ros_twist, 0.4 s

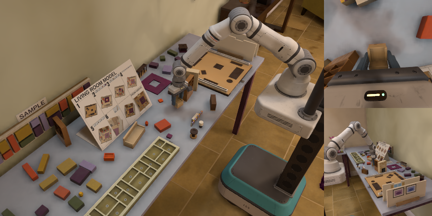R 547 349 39, 0 0 -100, 14 99 0, 47. Base. Camera -126 1362 1102, 45 -58 -68, -78 -62 1

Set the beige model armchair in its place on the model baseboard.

twist: {linear: {x: -0.002, y: -0.005, z: 0.090}, angular: {x: 0.00, y: 0.00, z: 0.00}}
gripper: {position: 0.044}
cmd_vel: {linear: {x: 0.000, y: 0.000}, angular: {z: 0.000}}
